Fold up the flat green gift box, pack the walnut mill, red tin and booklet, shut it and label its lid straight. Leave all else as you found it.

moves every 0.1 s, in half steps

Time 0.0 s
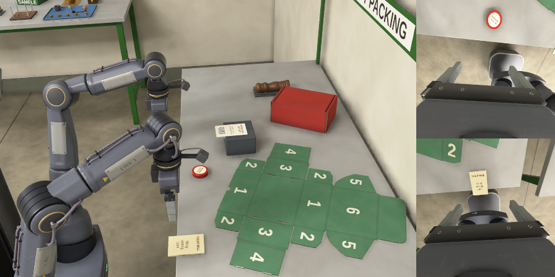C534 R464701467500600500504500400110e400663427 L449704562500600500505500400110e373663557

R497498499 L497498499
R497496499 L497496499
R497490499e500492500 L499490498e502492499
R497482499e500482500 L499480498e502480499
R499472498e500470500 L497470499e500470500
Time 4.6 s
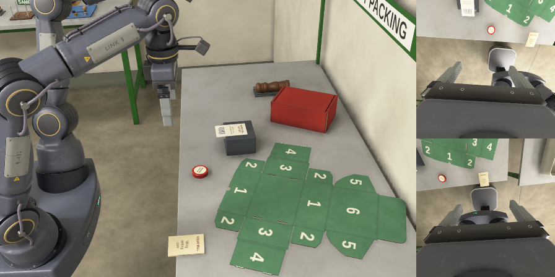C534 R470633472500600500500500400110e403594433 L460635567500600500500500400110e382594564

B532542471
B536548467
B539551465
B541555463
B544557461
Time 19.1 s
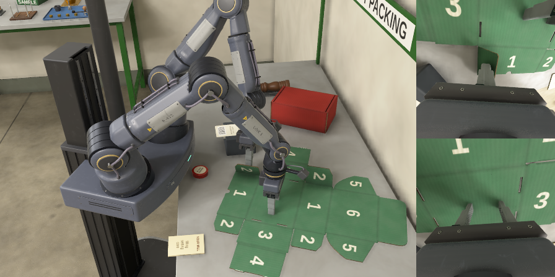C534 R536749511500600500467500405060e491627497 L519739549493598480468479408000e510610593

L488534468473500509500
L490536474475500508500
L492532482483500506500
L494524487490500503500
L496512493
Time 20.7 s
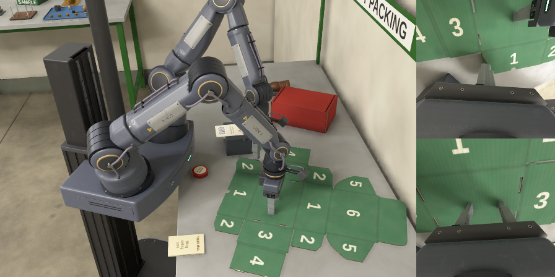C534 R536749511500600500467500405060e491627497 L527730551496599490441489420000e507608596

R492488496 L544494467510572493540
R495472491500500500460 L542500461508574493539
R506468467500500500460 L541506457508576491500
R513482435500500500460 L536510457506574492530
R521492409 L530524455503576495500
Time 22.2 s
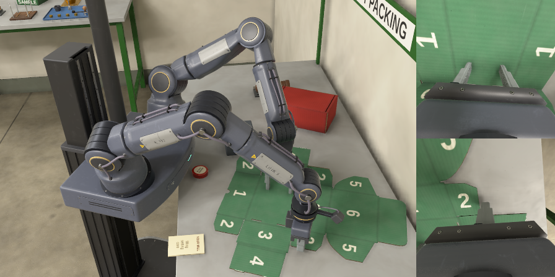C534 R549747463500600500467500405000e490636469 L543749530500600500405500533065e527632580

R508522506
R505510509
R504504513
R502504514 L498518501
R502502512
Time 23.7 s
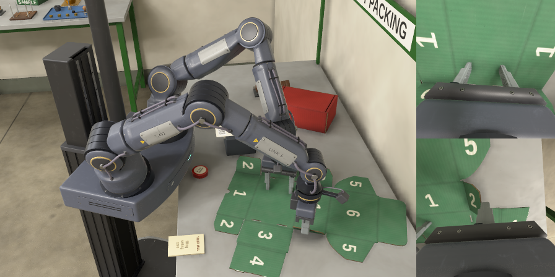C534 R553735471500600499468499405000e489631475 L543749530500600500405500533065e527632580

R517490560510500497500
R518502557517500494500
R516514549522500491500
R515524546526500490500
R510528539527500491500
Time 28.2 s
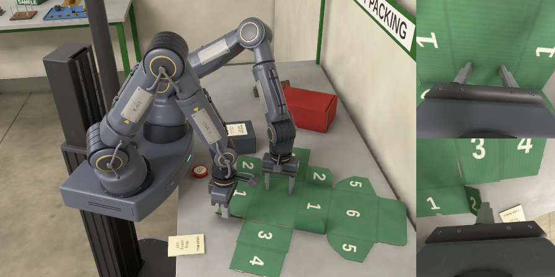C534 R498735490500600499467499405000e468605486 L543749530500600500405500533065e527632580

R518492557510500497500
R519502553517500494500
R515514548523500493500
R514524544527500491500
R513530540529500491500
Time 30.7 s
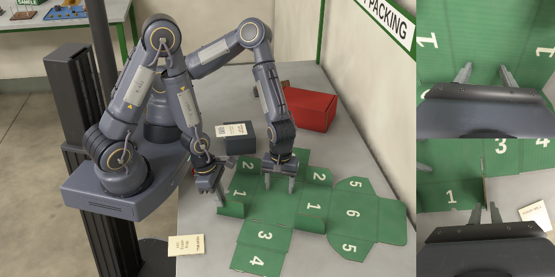C534 R496737503528596495468505405020e465604514 L543749530500600500405500533065e527633580

R510538499
hold
hold
hold
hold
R503502501504500507500
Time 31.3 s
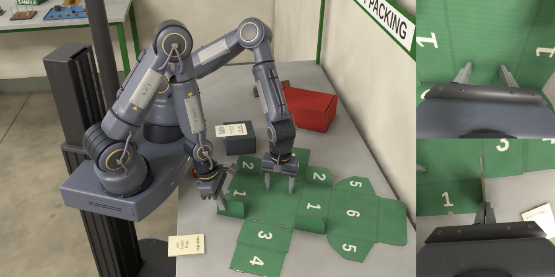C534 R497741503527596495468505405002e470608515 L543749530500600500405500533065e527633580

R506498500507500515500
R510490499511500528500
R515484495515500539500
R523480493517502547500
R529478491518502551500
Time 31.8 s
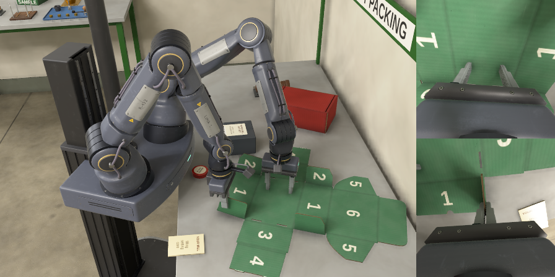C534 R498738503501600504467504406003e471607487 L543749530500600500405500532065e527633580

R534478489520502556500
R536480488523502558500
R536486488522502554500e561582453
R537490490519502553500
R535496491518502551500
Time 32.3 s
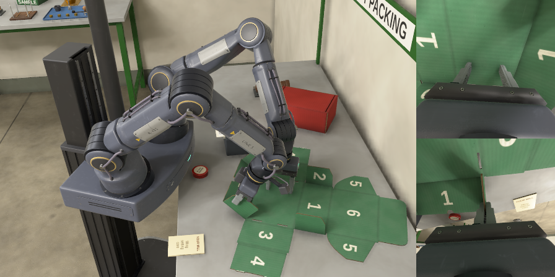C534 R506731500452585521465503406003e483625471 L543749530500600500405500532064e527633580

R533500491518502549500
R529506491515502541500
R525508492512502538500 L496516501
R519510494509502529500 L496504501
R511512496506502519500 L496486501
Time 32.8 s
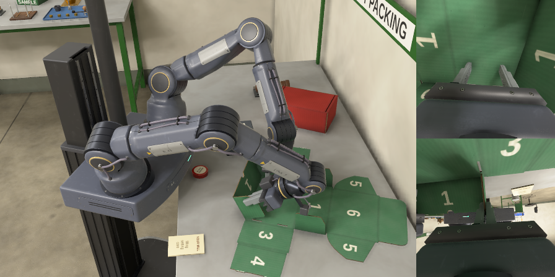C534 R513730497424558530464501407003e496649472 L543749530500600500405500532064e526632580

R504512499502502508500 L496460501
L497434503499500498507
L490430509498500494500
L485434518496500489500
L478430524495500485500
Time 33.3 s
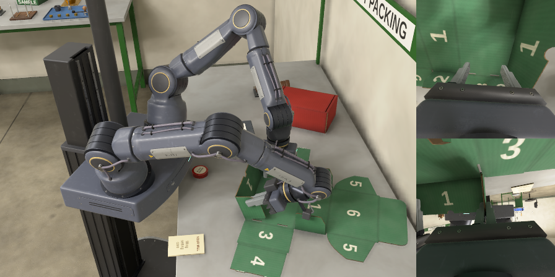C534 R514730497422554532463501407002e497652472 L541735532504600499405505532072e520622586

L478428528495500485500
L481430533495500485500
L489444539496500487500
L503464556
L513486565499500496500
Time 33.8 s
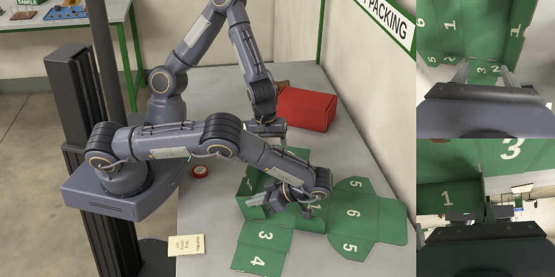C534 R514730497422554532463501407002e497652472 L538719541516599495407517532072e506608597

R497510503 L513510546
L504524520
L500526500
L497520499
L498512501
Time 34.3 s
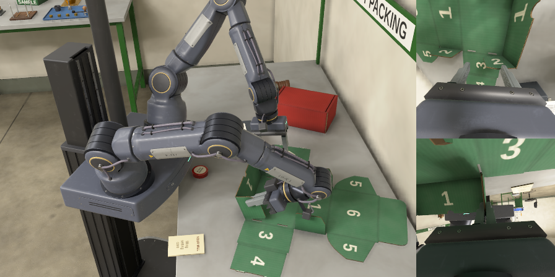C534 R514730497422554531463501407003e498652472 L540723547517598494407518532072e507609599

L498512501
hold
hold
R500500500500500500500
L499512503
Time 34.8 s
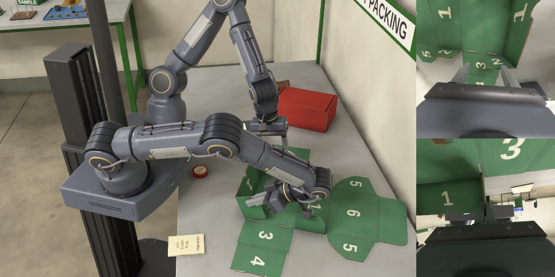C534 R514730497422554531463501407002e498653472 L540724547516599495407517532071e508609599

L499512503
hold
R498498501500500500500
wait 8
R498498501500500500522
hold
hold
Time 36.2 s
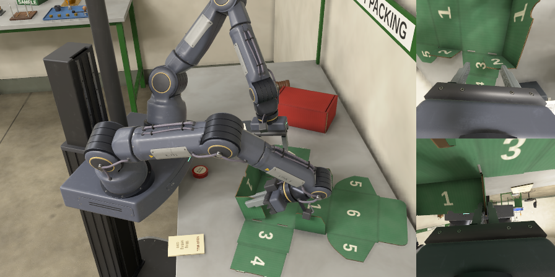C534 R514731497421553531464501407017e498653472 L540724547516599495407517532071e508609599

hold
hold
hold
R504494499498502492500
R515486495493502479500
R528476489488502470500 L503512501
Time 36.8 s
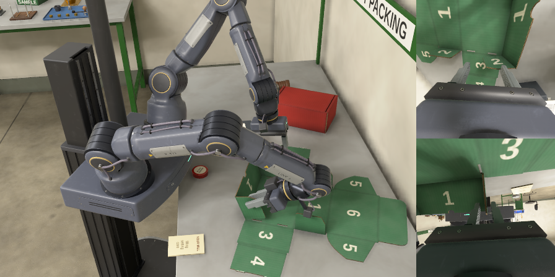C534 R515730497424557531463502407024e496649472 L540724547516599495407516532071e508609599

R545468483486500463500 L508514498
R566468477483498461508 L513514496
R591474469483496459500 L517516494
R608486463485494459500 L518518496
R617494460485494459500 L518518496
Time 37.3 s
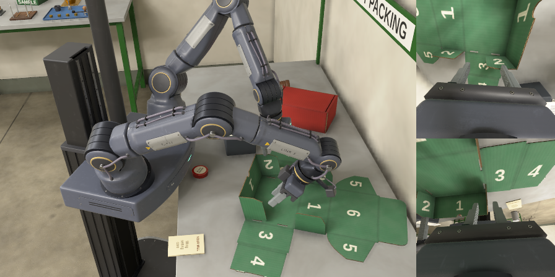C534 R535723490450584520466501406032e494640475 L543724546515599495407516532071e510611598

R617502460486496458500 L514518498
R615514459492500456500 L510518499
R603524461495500459500 L504518501
R582538467499500471500
R550536480499500484500
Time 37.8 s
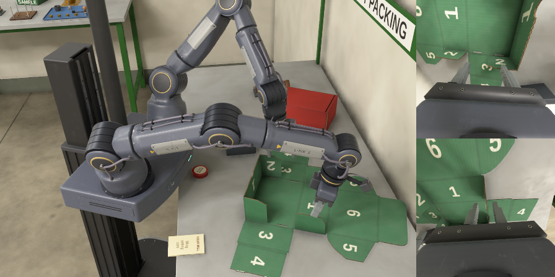C534 R562727480480597513468506405032e498650477 L546725545515599495407516532070e511612598

R520524491
R504506499 L497514503
hold
hold
R495518504503500501488
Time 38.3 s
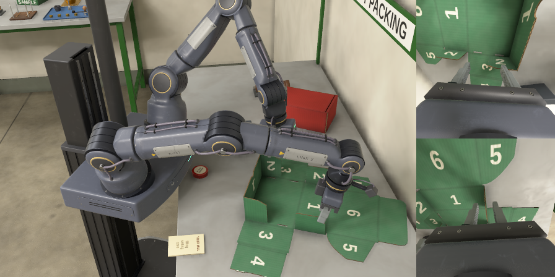C534 R565730479483598513468506405032e499654477 L546725545516599495407516532070e511612598

R494538506504500505500
R490554507504500507500
R490554507502500508500
R491534505501500504471
hold
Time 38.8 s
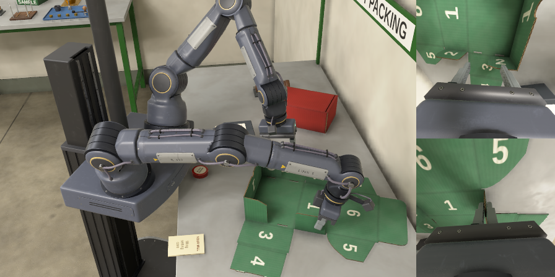C534 R564741480478596515468507406003e501664478 L546725545516599495407516532070e511612598

R498498501
hold
R498494501498500492500
R494488502495500485500
R490480503490500474500
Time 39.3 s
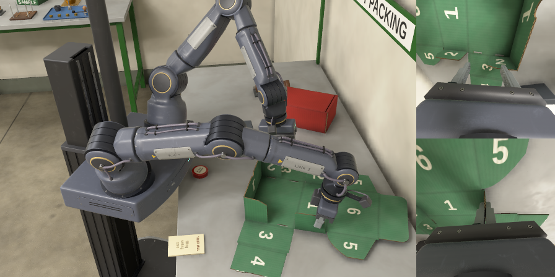C534 R563740480485598513468507405002e500656476 L546725545516599495407517532070e511612598

R487476504487500466500
R480474504490498457500
R476474504494496449500
R472476505499492444500
R468476504503488436500
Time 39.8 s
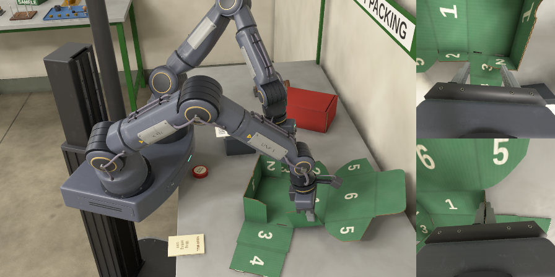C534 R559734481522597506474511404003e486627472 L546725545516599495407516532070e511612598

R461480504506482433500
R459484505505476431500
R460488507502472434500
R461490508499472437500
R463494510497470440500
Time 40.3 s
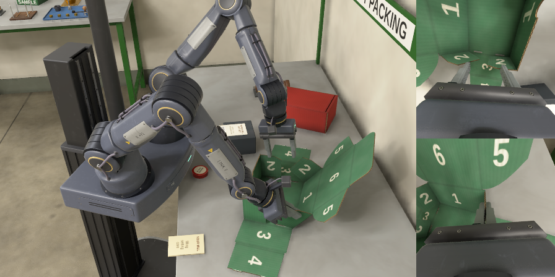C534 R549730482574565518505521402003e474620460 L546725545516599495407517532070e511612598

R465498509494470443500e508552447
R468502510490476451500
R472504511488484458500
R476504512487492466500
R480506511489496472500
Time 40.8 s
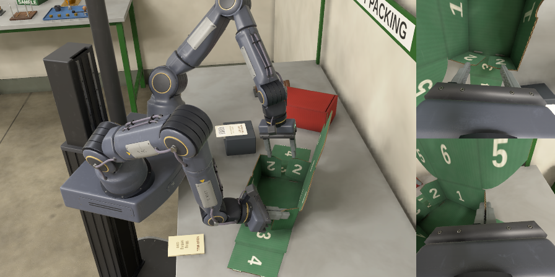C534 R541730483591534524523507403003e478634451 L546725545516599495407517532070e511612598

R486506509491498480500
R492504507494496487500
L497516503501500502500
R499502504497498499500 L496518501503500510500
L496520501505500515500
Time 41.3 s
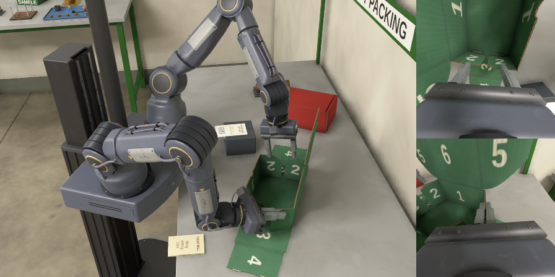C534 R540731484593527524524502403003e481640449 L546725545512599496406513533070e512613598

L496522501505498515500
L497522503504498511500
L494522502503500510500
L494520502502500506500
hold
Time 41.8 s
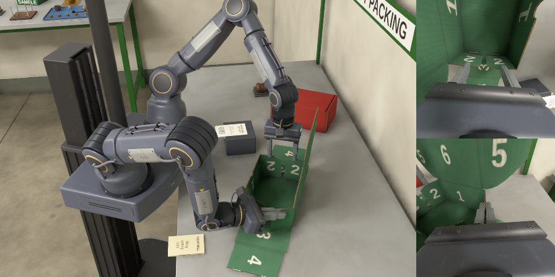C534 R540731484594526524524502403003e481640449 L547726545501600500406501533071e516617597

hold
R501502504497498503522
hold
hold
R501504504
hold
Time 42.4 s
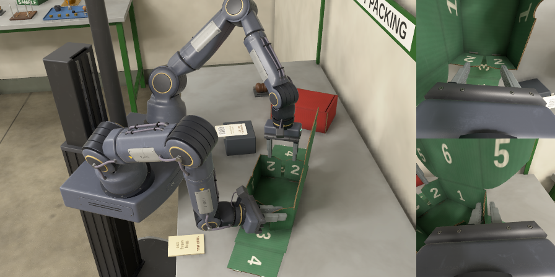C534 R540731484593527524525501403025e481640450 L547726545502600500406502533071e516617597

hold
R500500500499500504500
R501500502494506527500
R499498504491514549500
R497496509489522564500
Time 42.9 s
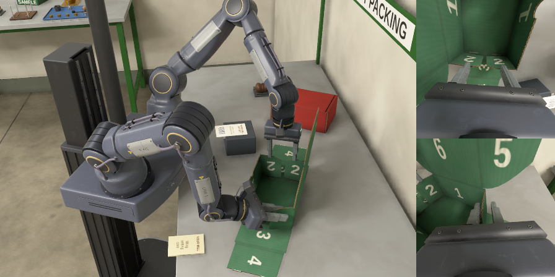C534 R540731484588544519521502402025e479630455 L547726545502600500406502533071e516617597

R492498509491530570500
R494498513497538564500
R493498519501546554500
R496500520503552547500
R497498522503558543500
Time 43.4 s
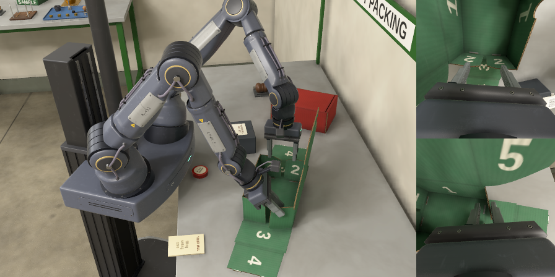C534 R538731488556583494485503401025e476611490 L547726545502600500406502533071e516617597

R503494522505560534500
R507490523504560524500
R503482516503538516500
R494470508503504510476
R481466487502476508500
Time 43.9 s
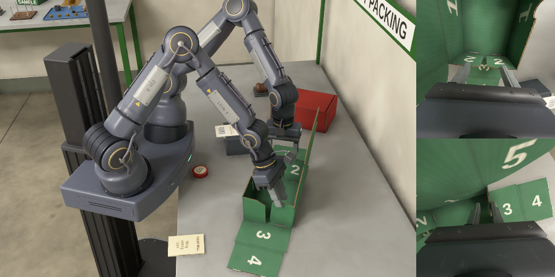C534 R539728493533593482451500413025e473615528 L547726545502600499406502533071e516617597

R470466466505464509500
R457474438507470517500
R446486410510484524500
R441506395509494529500
R444524390509498527500
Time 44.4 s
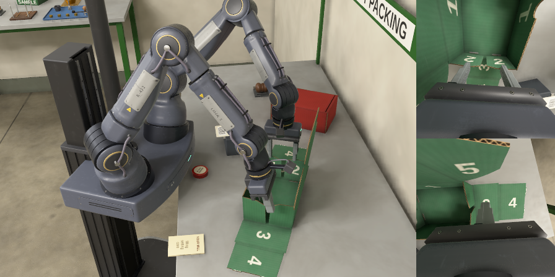C534 R530722479523597493468501405000e471607504 L547726545502600500406502533071e516617597

R449540393507500523500
R452552391506500519500
R456558396506500517500e540544422
R459560404505500515500e539548431
R466562427504500511500
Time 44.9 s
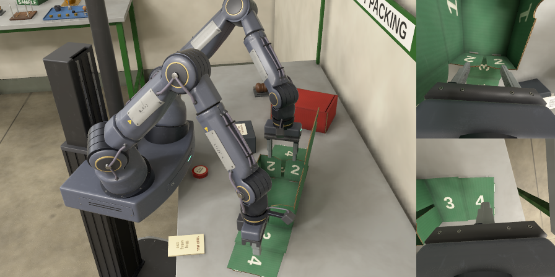C534 R516736449503600500469501405000e480616483 L547726545502600500406502533071e516617597

R480564456502500506500
R491548484
R497522497498500501500
hold
hold
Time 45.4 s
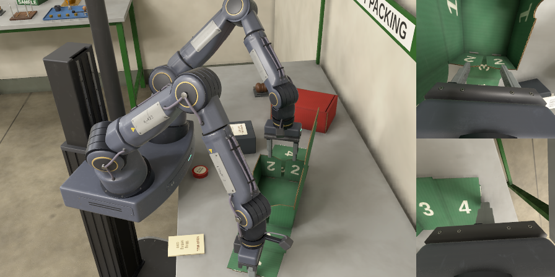C534 R513746443500600501469500405000e484623477 L547726545502600500406502533071e516617597

R497500499500502500500
R489510497500504500500
R480518498500504500500
R485520500
R495516504500502500500
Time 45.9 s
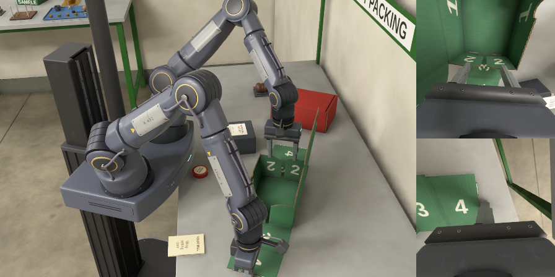C534 R511749443500600500467500406000e484624475 L547726545502600500406502533071e516617597

R501508508
R502504512
R502504514
R502502512
R501496510
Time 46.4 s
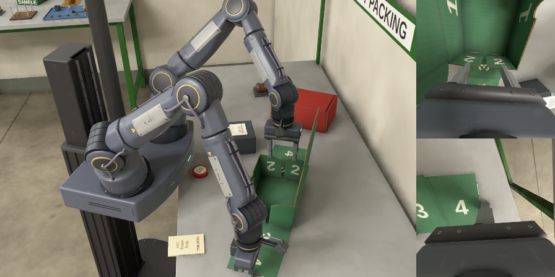C534 R511749444500600500466500406000e485624476 L547726545502600500406502533071e516617597

R501488508
R501476504504500499500
R502466506510500497500
R503460510521500493500
R505456515532500490500
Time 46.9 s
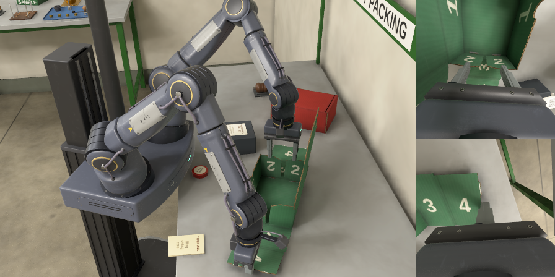C534 R512743445502600507466507406000e480620473 L547726545502600500406502533071e516617597

R507456523537500486500
R509458529537500486500
R512460536537500486500
R514466542537500486500e477502461
R515478548539500485500
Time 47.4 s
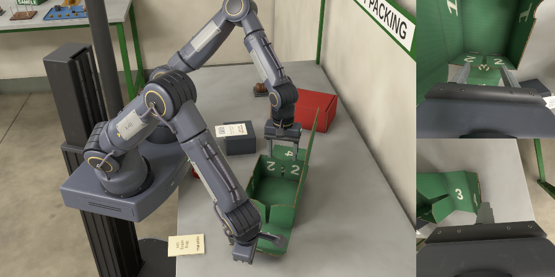C534 R514733451513592538469540414000e470617460 L547726545502600500406502533071e516617597

R517492551538500488500
R517512553529498491500
R517534553517500494500
R516556549508500498500
R510542530502500499540
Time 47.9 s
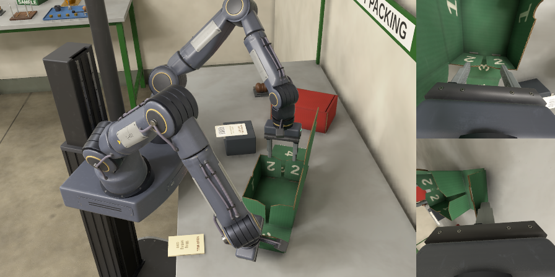C534 R518737462519581556473559424000e472623453 L547726545502600500406502533071e516617597

R506506525500500500540
R509472527500500500540
R509460527499500498540
R507468523500500500540
R506478519500500500540
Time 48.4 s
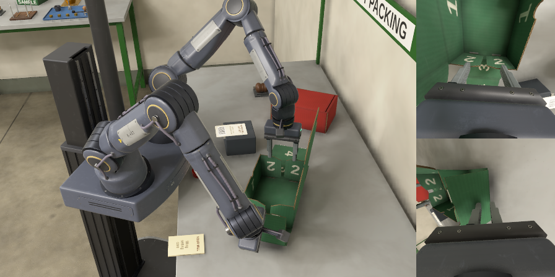C534 R520733468519581556473559424027e471620456 L547726545502600500406502533071e516617597

R505488515500500500540
R504494511500500500529
R503498510
hold
hold
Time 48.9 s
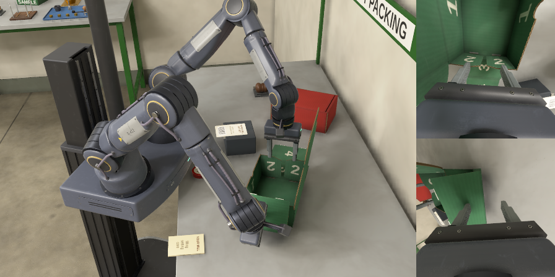C534 R521732470519581556473559424070e471619458 L547726545502600500406502533071e516617597

hold
R502508512520500491500
R507512521539500485500
R511510534534502489500e508546460
R516498549e511512503
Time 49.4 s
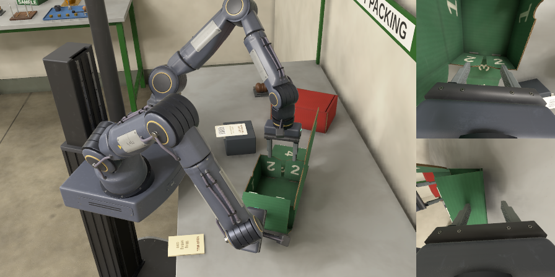C534 R522734474524567570477574437070e472626450 L547726545502600500406502533071e516617597

R520484561496500501500
R520478561489500504478
R518478557483500506500
R517480551481500506500
R515486548483498506500
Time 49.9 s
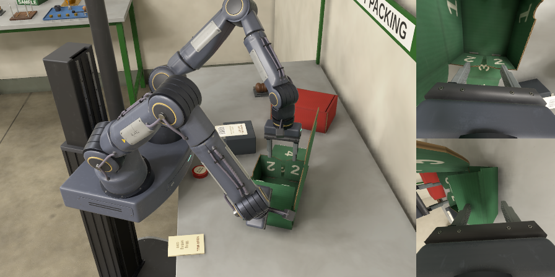C534 R527729488522574563475567430070e473619461 L547726545502600500406502533071e516617597

R514494542485500505500
R506500525490500503482
R501500510
hold
R499502503494500502500
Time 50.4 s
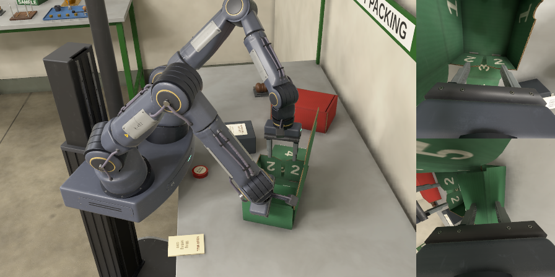C534 R529728494521579558473562426043e474616467 L547726545502600500406502533071e516617597

R498514507466498513500e511484561
R499524511437498525492e520476613
R502526508440500522500e522486615
R502524499460502513497e521502584
R498536492460500513500
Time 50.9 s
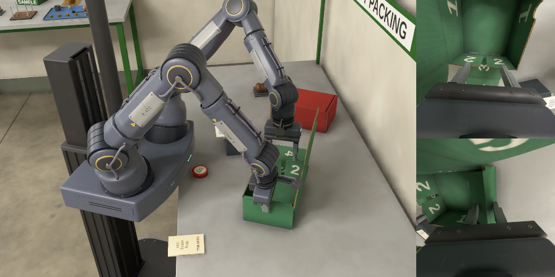C534 R529732495509596526467527410033e478613487 L547726545502600500406502533071e516617597

R499546496449500518497
R500556500458500514500
R499560496479500507492
R494548489494500502500
R496526493500500500490
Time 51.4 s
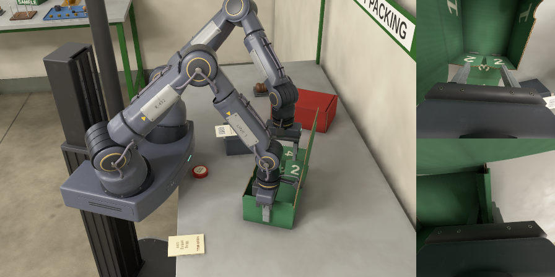C534 R529744494500600500467500406023e486622507 L547726545502600500406502533071e516617597

R494506489
R495500491
R495498491
R494496489500500500492
R495496491500500500491
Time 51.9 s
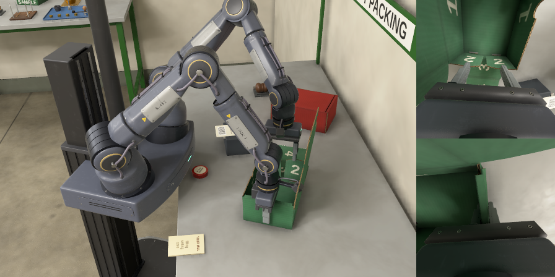C534 R529745493500600501467501406010e486622505 L547726545502600500406502533071e516617597

hold
hold
hold
R496504495
R496510495
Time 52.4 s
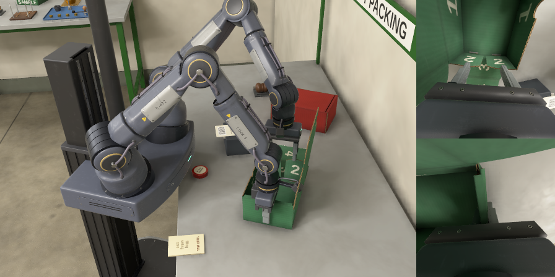C534 R528745492500600500467500406009e486622506 L547726545502600500406502533071e516617597

R496514495
R496520495
R496526495
R496526495
R496528495
